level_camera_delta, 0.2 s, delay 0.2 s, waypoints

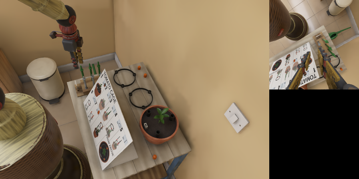R -252 831 738, -1 100 0, 12 0 99, 26. Base. Camera 1838, 3 82 57, 100 -4 0

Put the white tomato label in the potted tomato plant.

R491524504500520500500 B500501500
